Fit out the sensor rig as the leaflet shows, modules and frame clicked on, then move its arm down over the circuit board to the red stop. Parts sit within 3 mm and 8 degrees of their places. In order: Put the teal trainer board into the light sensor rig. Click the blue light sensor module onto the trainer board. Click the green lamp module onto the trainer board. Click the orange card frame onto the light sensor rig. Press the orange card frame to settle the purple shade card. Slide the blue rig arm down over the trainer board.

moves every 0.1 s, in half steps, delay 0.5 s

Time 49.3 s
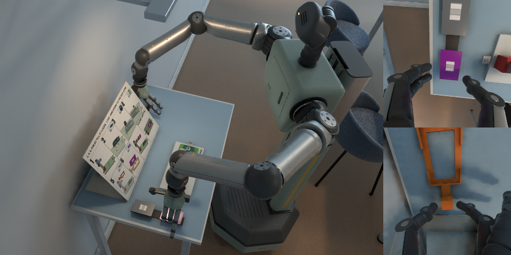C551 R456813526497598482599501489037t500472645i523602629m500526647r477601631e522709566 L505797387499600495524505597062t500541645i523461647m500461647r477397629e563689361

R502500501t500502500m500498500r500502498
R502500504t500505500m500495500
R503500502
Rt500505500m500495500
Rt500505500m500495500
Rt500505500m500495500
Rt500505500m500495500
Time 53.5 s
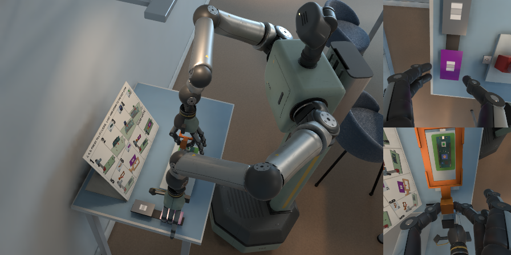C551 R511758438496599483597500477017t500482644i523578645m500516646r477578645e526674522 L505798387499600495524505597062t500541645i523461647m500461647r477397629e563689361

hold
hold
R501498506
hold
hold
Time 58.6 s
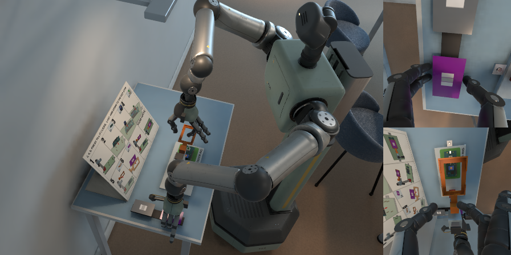C551 R508753460490599488597507476037t500472644i523599632m500527646r477602630e528667540 L504812388500600494523506597062t500541645i523461647m500461647r477397629e558697363

R486526617504500508500
R487532612505500506500
R488538608505500506500
R489538596505502506500
R490536582504502505500e523526557
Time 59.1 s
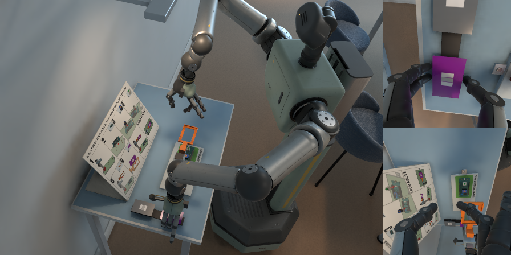C551 R503756492483598492596515475037t500472644i523603629m500527646r477603629e533666567 L504812388500600494523506597062t500541645i523461647m500461647r477397629e558697363

R492528561504500505500
R496520542
R500510520
R501502506
hold
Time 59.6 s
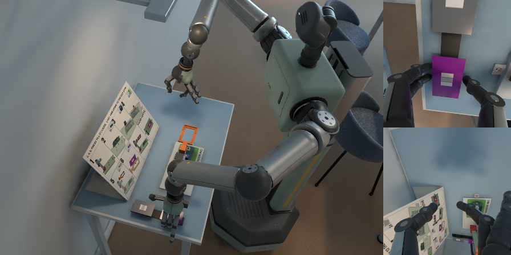C551 R500765517478597495595521475037t500472644i523603629m500527646r477603629e540674588 L504812388500600494523506597062t500541645i523461647m500461647r477397629e558697363

hold
hold
hold
hold
R504498498
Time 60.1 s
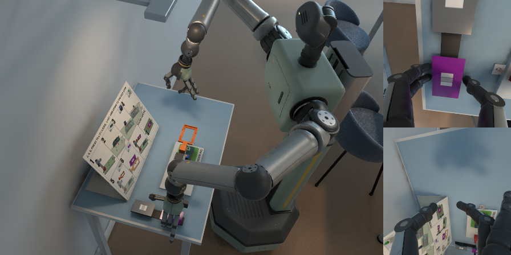C551 R499769525476597496594522476037t500472644i523603629m500527646r477603629e542676592 L504812388500600494523506597062t500541645i523461647m500461647r477397629e558697364

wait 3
L500500500t500497500i500503500m500503500
Lt500495500i500505500m500505500
L500500500i500505500m500505500
Lt500498500i500501500m500501500
Lt500491498i500506499m500506499r500503502
Lt500498500i500501500m500501500r500501500
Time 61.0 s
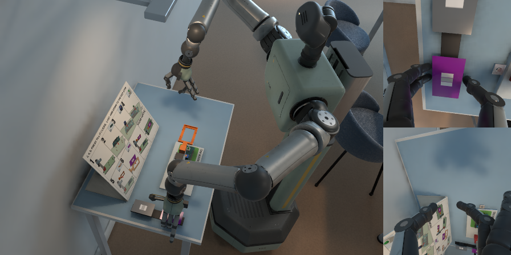C551 R499769525476597496594523476037t500472644i523603629m500527646r477603629e542676592 L504812388500600494523506597061t500540645i523462647m500462647r477397629e558697364

Lt500495499i500504500m500504500r500501500
Lt500501500i500500501m500500501r500498499
Lr500499500
Li500499500m500499500r500499500
L503496500
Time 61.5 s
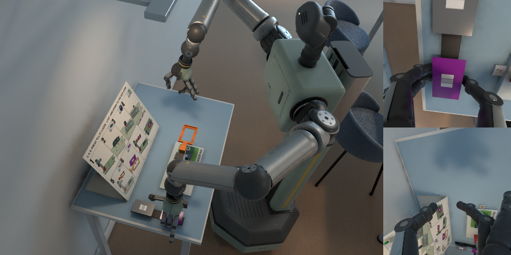C551 R499769525476597496594522476037t500472644i523603629m500527646r477603629e542676592 L504813388500600494523506597049t500534645i523468646m500468646r477399630e558698364

L503492500
L502492501
L502492501
L502490501
L502488501
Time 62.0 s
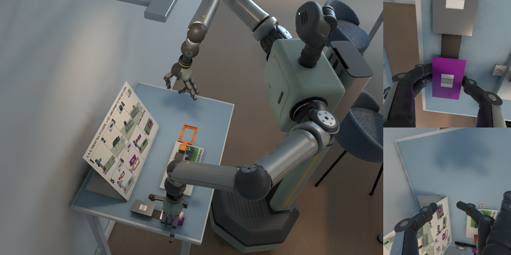C551 R499769525476597496594522476037t500472644i523603629m500527646r477603629e542676592 L504813388500600494523506597048t500533645i523468647m500468647r477397629e558697364

L503488500
L503488500
L502492501
hold
hold
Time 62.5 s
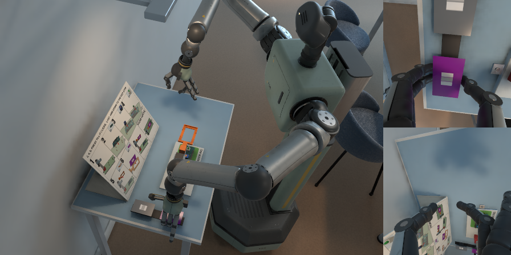C551 R499769525476597496594522476037t500472644i523603629m500527646r477603629e542676592 L504810388500600494523506597048t500534645i523468647m500468647r477398630e559696363

hold
L502480501
L503460502
L502436507
L503416510500498500500
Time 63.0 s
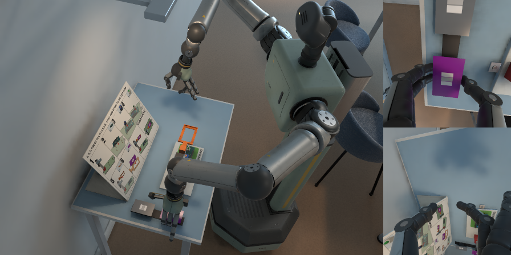C551 R499769525476597496594522476037t500472644i523603629m500527646r477603629e542676592 L504809388500600494523506597048t500534645i523468647m500468647r477398630e559695363

L503396512499494502500
L506386519499492502500e514442508
L505382526498488499500e510438517
L507382535497484500500e505440524
L508384546496476502500e503430537
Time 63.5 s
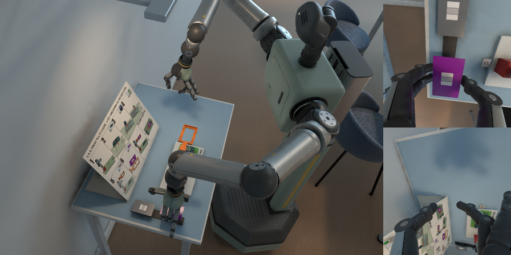C551 R499769525476597496594522476037t500472644i523603629m500527646r477603629e542676592 L504796389499600494522506597048t500534645i523468647m500468647r477398630e562689362

L510394554494470501500e500418554
L512404568493460502500e495418568
R502498501 L514422579492452504500e492426576
L515444588492446507500e487438582
L517464595490440510500e479452586
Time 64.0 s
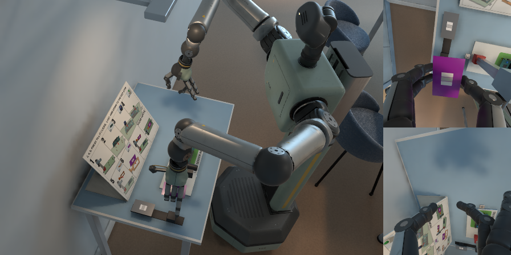C551 R499769524476597496594522476037t500472644i523603629m500527646r477603629e542676592 L506762399498600491505509599048t500534645i523468647m500468647r477398630e567671365

L519486599489436512500e474466590
L519502599491436513500e470478592
L519516596492438514500e469488596
L517526595491438516500e467498600
L518534587490438517500e463512594
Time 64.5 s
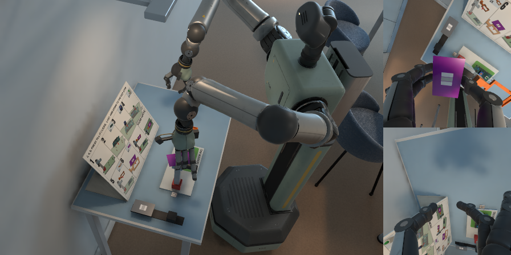C551 R499769525476597496594522476037t500472644i523603629m500527646r477603629e542676592 L509746419498598483462515591048t500534645i523468647m500468647r477398630e565652386

L517540582491444518500e470514595
L513542567494454515500e475518581
L513540549495462514500
L510536530497472510500
L505528514498484506500
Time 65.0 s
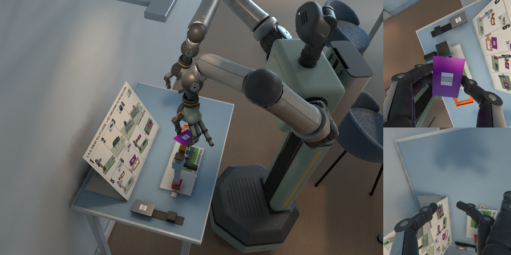C551 R499769525476597496594523476037t500472644i523603629m500527646r477603629e542676592 L514751445498596471416514552048t500534645i523468647m500468647r477398630e557649412

L502516504
hold
L504498498502500501500
hold
hold
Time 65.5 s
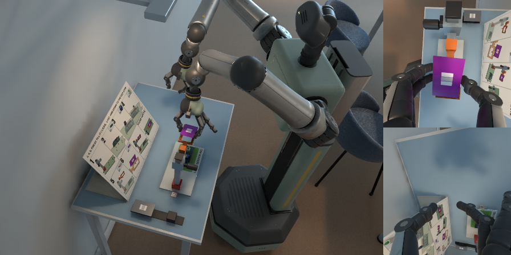C551 R499769525476597496594522476037t500472644i523603629m500527646r477603629e542676591 L516761458497594465403506522048t500534645i523468647m500468647r477398630e551655427

hold
hold
hold
L502498497
L502498494
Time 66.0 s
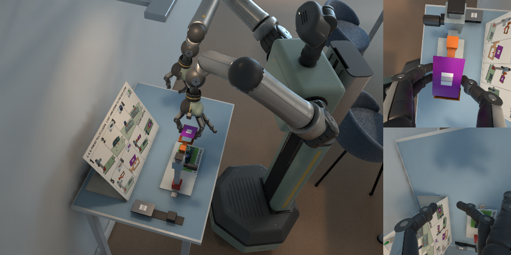C551 R499769525476597496594522476037t500472644i523603629m500527646r477603629e542676592 L516762458497594466403505522048t500534645i523468647m500468647r477398630e551656427

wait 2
L503500500
hold
L502504504497500500500
L500510510496498502500
L501512513496498502500
L502510511496500502500
